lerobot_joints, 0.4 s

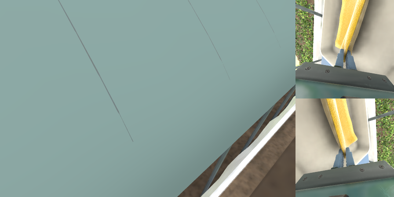R joints 96 11 -115 62 69 -45 -21, 703 -62 80, 66 7 -75, 75 -4 66, 9. L joints 87 22 -99 68 57 -53 -28, 702 121 81, 66 -4 -75, -75 -5 -66, 9. Torso joints 329. Base. Camera 1342 -172 1065, -58 48 -66, 62 78 2
{"right_j1.pos": 95.5, "right_j2.pos": 11.4, "right_j3.pos": -115.0, "right_j4.pos": 62.4, "right_j5.pos": 68.6, "right_j6.pos": -45.0, "right_j7.pos": -21.3, "right_grip.pos": 8, "left_j1.pos": 87.4, "left_j2.pos": 22.0, "left_j3.pos": -98.5, "left_j4.pos": 67.7, "left_j5.pos": 57.2, "left_j6.pos": -52.7, "left_j7.pos": -27.7, "left_grip.pos": 8, "t1.pos": 328.6, "forward.pos": 0.0, "left.pos": 0.0, "turn_left.pos": 0.0}

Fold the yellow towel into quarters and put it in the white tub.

{"right_j1.pos": 94.4, "right_j2.pos": 12.7, "right_j3.pos": -113.6, "right_j4.pos": 64.0, "right_j5.pos": 74.2, "right_j6.pos": -48.2, "right_j7.pos": -26.1, "right_grip.pos": 5, "left_j1.pos": 86.5, "left_j2.pos": 22.8, "left_j3.pos": -97.9, "left_j4.pos": 69.2, "left_j5.pos": 62.4, "left_j6.pos": -56.5, "left_j7.pos": -30.4, "left_grip.pos": 4, "t1.pos": 328.6, "forward.pos": -0.1, "left.pos": 0.0, "turn_left.pos": 0.0}
